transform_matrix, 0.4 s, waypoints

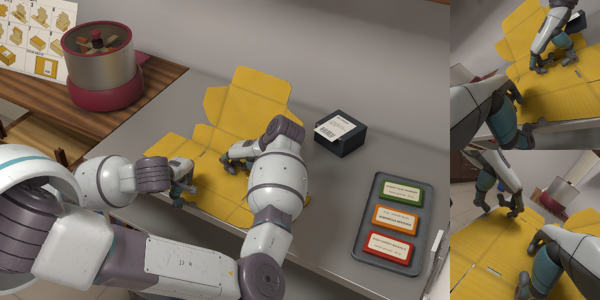R 730 -149 0, 1 2 -100, -5 100 2, 29, tips 24 24 132, 25 93 133, 9 54 93. L 576 -55 9, 12 6 -99, -90 -42 -14, 32, tips 23 -22 138, 23 -95 140, 8 -54 93. Base. Camera -143 -808 1085, 58 48 -66, 63 -78 -2
right matrix: -0.999 -0.047 0.010 0.730 -0.047 0.999 0.024 -0.149 -0.011 0.023 -1.000 0.000; gripper: 0.029; thumb: 0.024 0.024 0.132; index: 0.025 0.093 0.133; middle: 0.009 0.054 0.093
left matrix: 0.428 -0.895 0.124 0.576 -0.904 -0.424 0.058 -0.055 0.001 -0.137 -0.991 0.009; gripper: 0.032; thumb: 0.023 -0.022 0.138; index: 0.023 -0.095 0.140; middle: 0.008 -0.054 0.093
base: 0.000 0.000 0.000

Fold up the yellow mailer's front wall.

right matrix: -0.999 -0.049 0.001 0.729 -0.049 0.998 0.029 -0.148 -0.002 0.028 -1.000 -0.020; gripper: 0.031; thumb: 0.025 0.022 0.136; index: 0.024 0.092 0.137
left matrix: 0.427 -0.896 0.120 0.580 -0.904 -0.423 0.058 -0.053 -0.002 -0.133 -0.991 0.002; gripper: 0.034; thumb: 0.023 -0.020 0.139; middle: 0.008 -0.054 0.092
base: 0.001 0.000 0.001
